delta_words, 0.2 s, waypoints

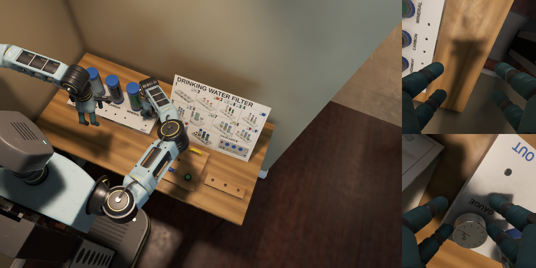R -126 1263 680, 0 100 1, -98 1 -21, 45, tips 19 -31 131, 19 30 131, -19 29 131, -19 -28 131. L -317 1012 529, 1 100 0, -4 0 -100, 56, tips 19 36 130, 19 -36 131, -19 -36 131, -19 36 131. Base. Camera 1322, 7 91 42, 100 -8 0

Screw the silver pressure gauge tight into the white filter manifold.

R right 7 away 4 ccw 23 open 2t500499500i500502500m500501499r500497499 L right 0 cw 1 open 1t500501500i500499500m500500500r500500500 B500500500
